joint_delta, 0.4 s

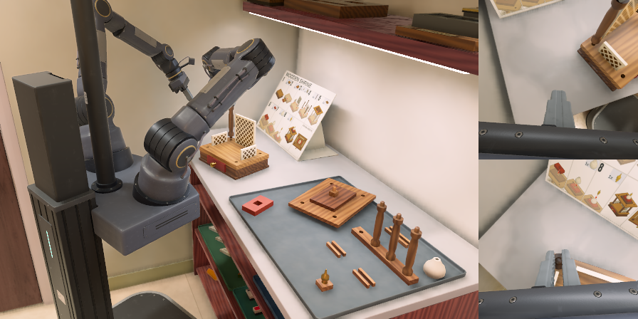R joints -4 54 50 86 97 -61 62, 570 68 217, 53 15 -84, 28 -96 1, 10. L joints 13 23 2 100 9 38 109, 528 246 187, 36 -36 -86, -76 -65 -4, 0. Torso joints 541. Base. Camera -566 -1025 707, 67 61 -42, 68 -73 1

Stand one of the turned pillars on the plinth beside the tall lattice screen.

R502507492509487511514490
